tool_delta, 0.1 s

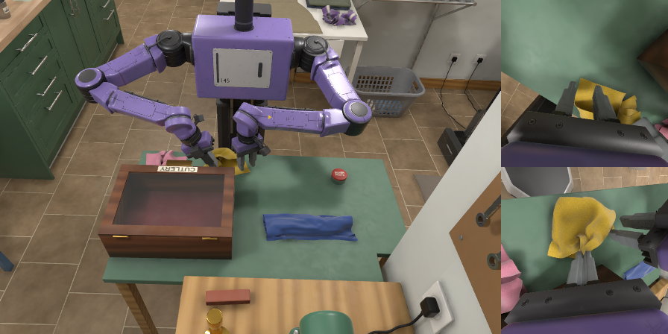R -93 872 819, 47 88 0, 88 -47 0, 2. L 21 896 842, 0 100 0, -87 0 -48, 34. Base. Camera 931, 3 73 68, 100 -4 0

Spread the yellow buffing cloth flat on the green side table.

R500500500500500500502 L501504506501500504500 B500500500
